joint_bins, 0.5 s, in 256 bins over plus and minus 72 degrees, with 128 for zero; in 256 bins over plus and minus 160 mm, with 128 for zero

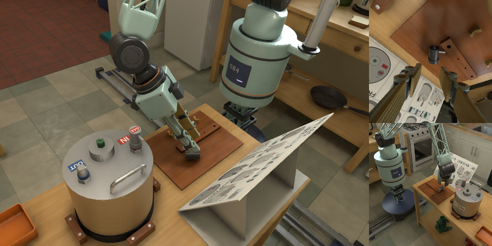R joints -7 48 107 32 52 27, 645 212 105, -39 37 -84, -71 -70 2, 46. Torso joints 148. Camera 1094 581 720, -54 -49 -69, -73 68 9

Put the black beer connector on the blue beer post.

128 132 128 129 127 121 66 128
